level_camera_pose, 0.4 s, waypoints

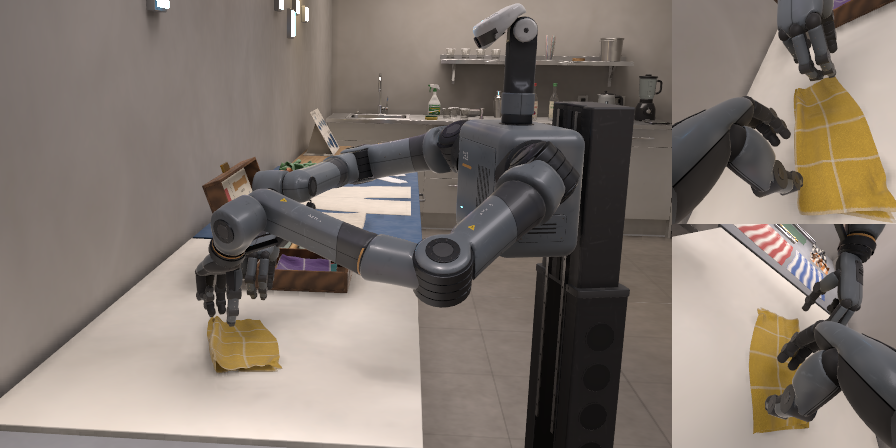R -144 473 1544, -1 100 -1, -22 -1 -98, 47, tips 17 15 123, 26 79 125, 6 79 125, -13 40 67. L -202 470 1375, 1 100 1, 53 1 -85, 48, tips 16 -15 124, 26 -79 125, 6 -79 125, -13 -40 66. Base. Camera 1415, 0 21 98, 100 -1 0
R464618636499600499478499402047t500500500i500500500m500500500r500500500 L449618594501600501553501415048t500500500i500500500m500500500r500500500 B500500500

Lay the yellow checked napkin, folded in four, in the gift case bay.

R465626620499600499508499400047t500501500 L444626608501600501524501403048
